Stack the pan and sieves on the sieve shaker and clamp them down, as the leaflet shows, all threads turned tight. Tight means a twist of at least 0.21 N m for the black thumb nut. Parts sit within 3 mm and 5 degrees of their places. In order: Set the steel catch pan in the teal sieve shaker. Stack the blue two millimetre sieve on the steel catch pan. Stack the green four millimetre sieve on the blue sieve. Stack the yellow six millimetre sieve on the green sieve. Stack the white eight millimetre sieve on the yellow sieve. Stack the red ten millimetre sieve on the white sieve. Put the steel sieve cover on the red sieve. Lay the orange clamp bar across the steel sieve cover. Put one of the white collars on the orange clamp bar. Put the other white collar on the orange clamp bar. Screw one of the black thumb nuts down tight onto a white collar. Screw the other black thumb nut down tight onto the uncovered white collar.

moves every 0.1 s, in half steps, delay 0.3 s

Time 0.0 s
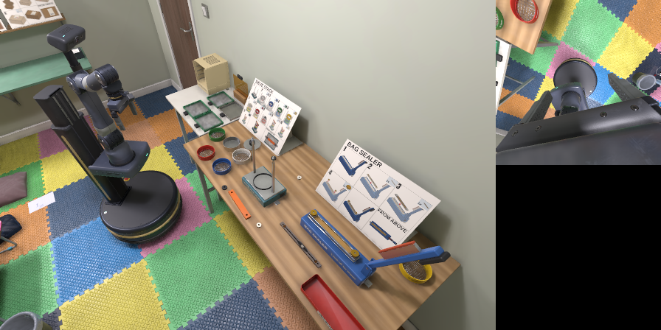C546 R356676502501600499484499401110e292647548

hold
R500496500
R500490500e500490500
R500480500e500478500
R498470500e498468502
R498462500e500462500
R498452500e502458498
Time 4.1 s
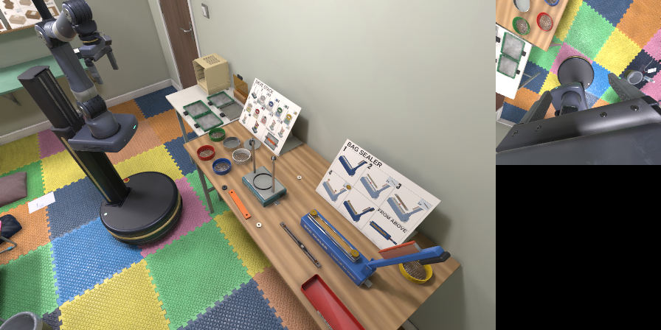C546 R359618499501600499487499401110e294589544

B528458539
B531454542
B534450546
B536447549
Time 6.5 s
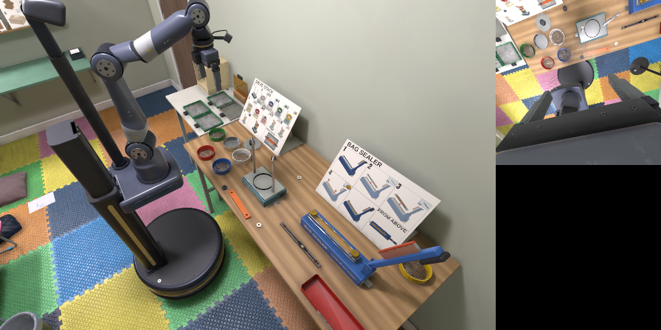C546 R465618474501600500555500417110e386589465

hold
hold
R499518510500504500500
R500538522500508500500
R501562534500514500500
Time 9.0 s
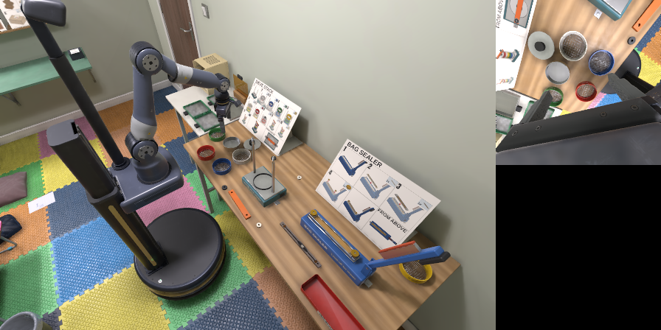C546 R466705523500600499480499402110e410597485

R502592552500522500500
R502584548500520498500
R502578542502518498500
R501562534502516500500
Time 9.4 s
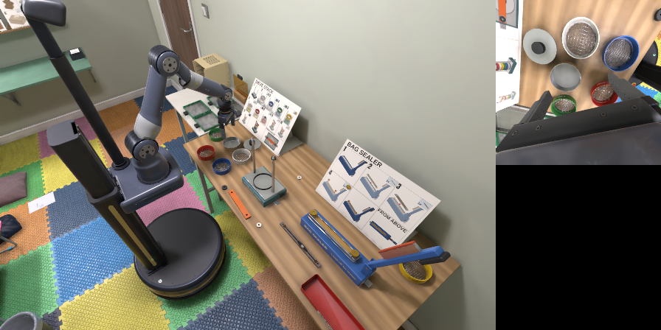C546 R467728536499600500460499408110e423610501

R500544524500512500500
R501526516
R501516508502502498500
hold
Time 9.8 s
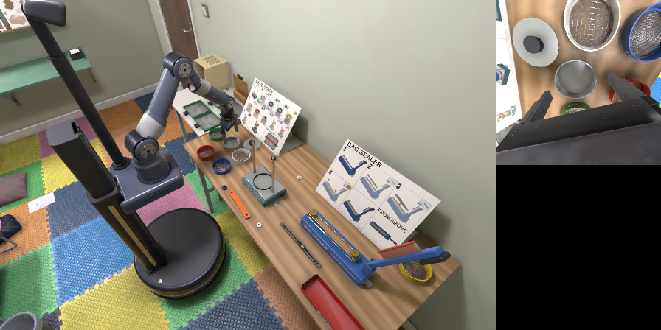C546 R467743545500600499449499414110e429619510

hold
R498498498500500500500
hold
R498500498
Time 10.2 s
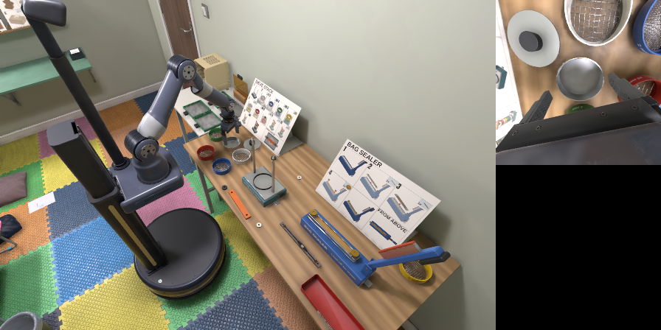C546 R467747547500600500447500415110e430621511

R496514498
R492530497
R494542497
R496544498
R498538498
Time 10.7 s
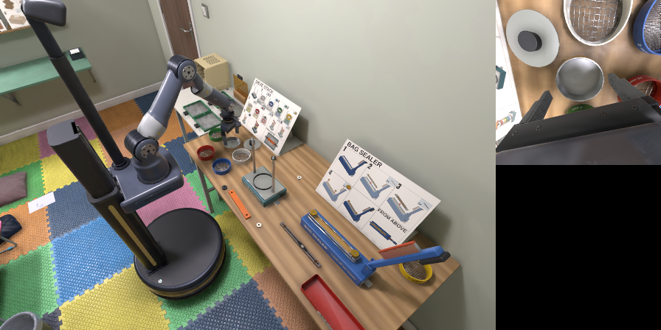C546 R467749547500600500447500415110e431623513

R500526500
R500512498
R498502498
hold
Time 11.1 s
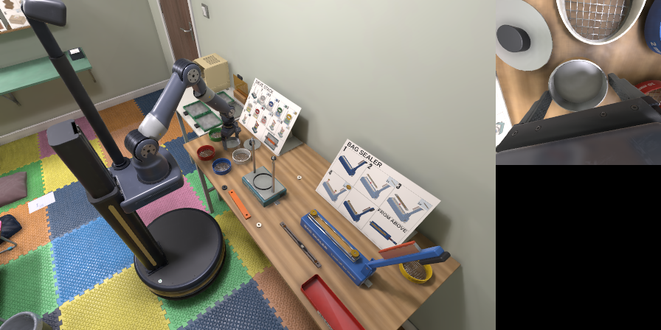C546 R466758547500600500447500415110e434628516

R498498498500500500480
hold
hold
hold
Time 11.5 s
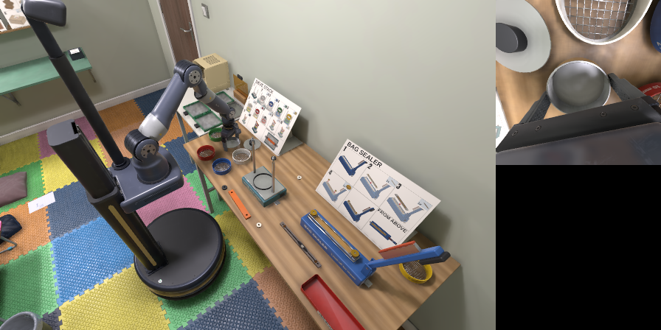C546 R466759547500600500447500415110e434629516

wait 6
R500476496500502500500
R503450494500506500500
R515426487500510500500
R534414477500516500500
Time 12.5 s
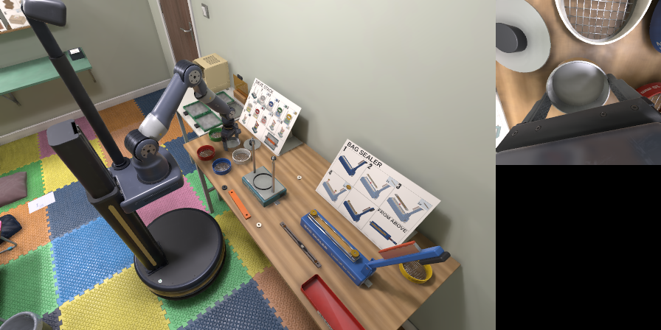C546 R466759547500600500447500415103e434629516

R558422461502520500500
R573442448500520500500
R581460441500520500500
R586474435500522500500
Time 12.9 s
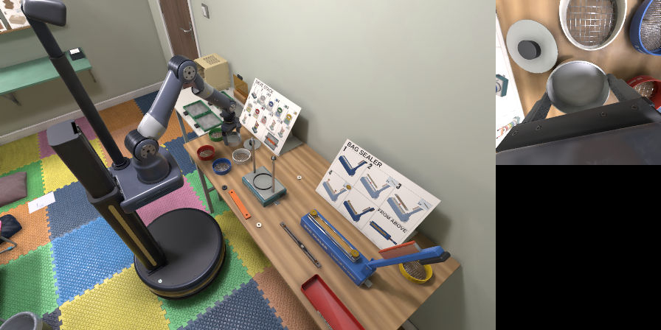C546 R470745544500600500441500419103e431620509

R588484431500522500500
R586490431500522500500
R584494429500522500500
R581498427498524500500
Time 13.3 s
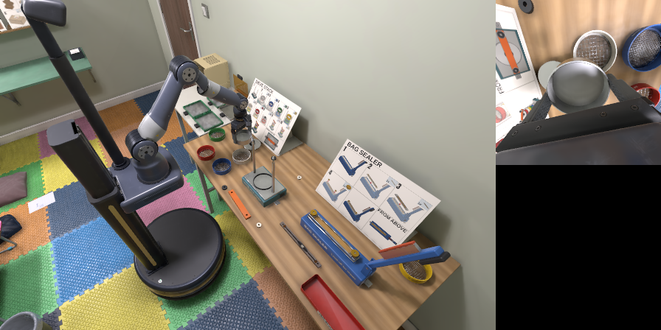C546 R487735532500600500429500430103e436618499

R579500424498522498500
R577500420500522498500
R569502418500522498500
R564504413500524500500
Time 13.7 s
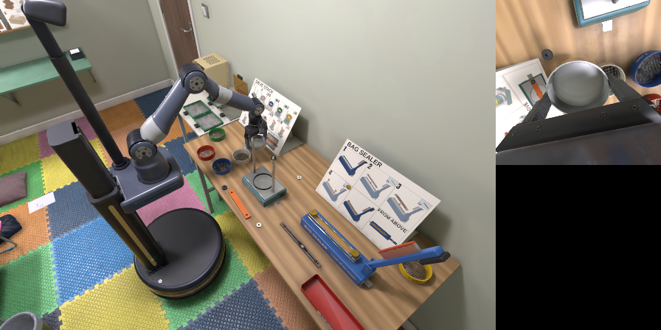C546 R508734515499600500417499445103e447625489

R554506404500524500500
R539506401500522498500
R509508396498520498500
R481510398498520500500
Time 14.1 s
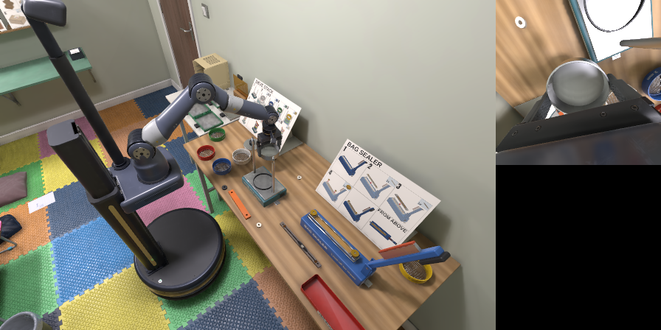C546 R523735496499600500408499460103e455631479

R453510412500520500500
R436510426500518500500
R438508448500514500500
R451506468498510500500
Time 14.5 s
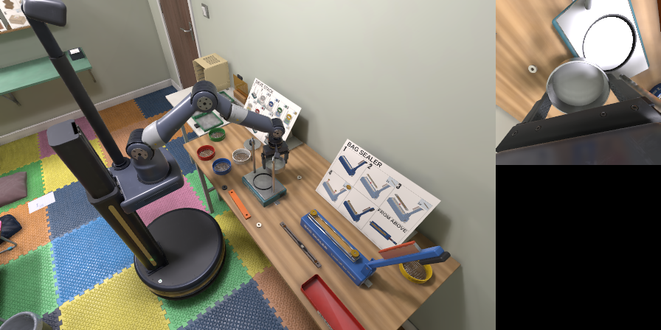C546 R525737477500600500404500473103e456631471

R466502481498506500500
R479500490500504500500
R490500495
hold
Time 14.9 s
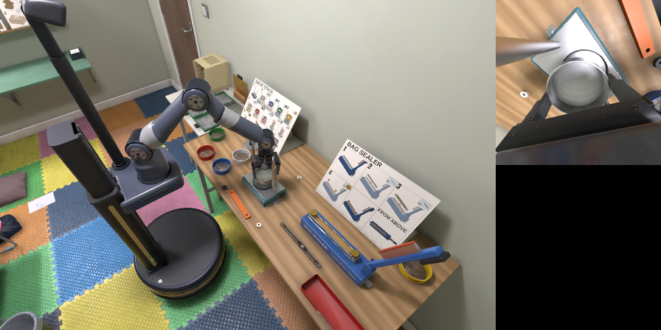C546 R512740464500600500401500484103e450623464

hold
hold
hold
hold
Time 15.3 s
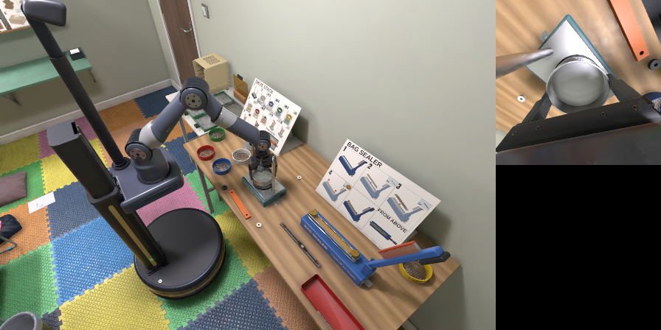C546 R510740463500600500401500486103e450622464

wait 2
R500510498
R502520496
R502522496
R500518500
R498510500
hold
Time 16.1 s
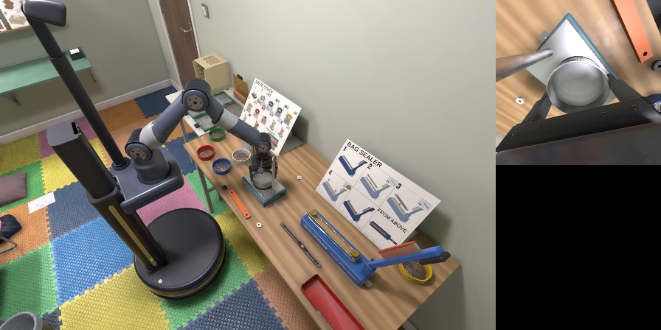C546 R511743463500600500401500486103e451624463

hold
R498500500500500500510
hold
hold
hold
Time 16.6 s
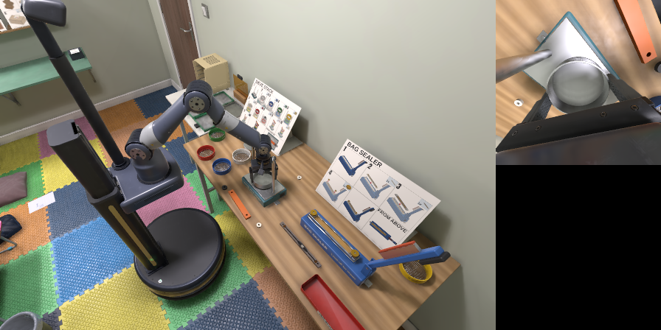C546 R511745463500600500401500486103e453626463

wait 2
R498476500
R498450500
R496422502
R490402505
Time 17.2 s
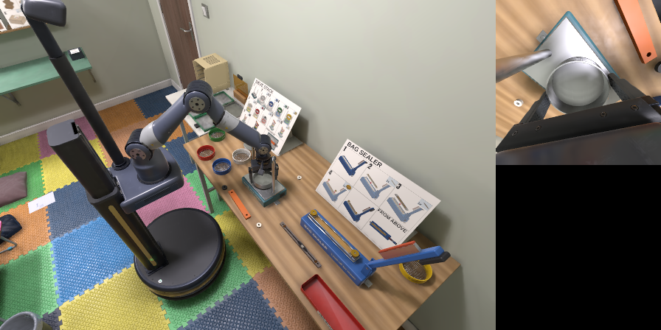C546 R510745463500600500401500486110e452625463

R475394506
R457400504
R434430498500502500500
R412460492
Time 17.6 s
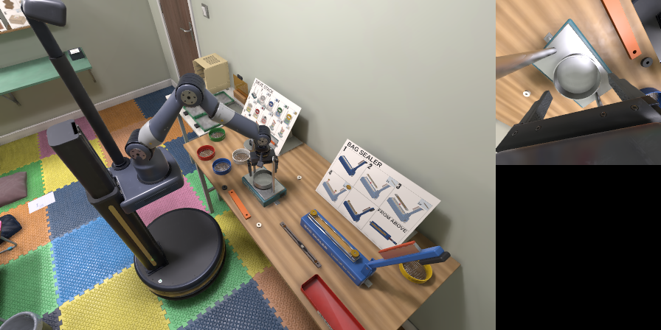C546 R509727464500600500401500486110e442613464

R400500495
R397530507
R403550526
R414560543
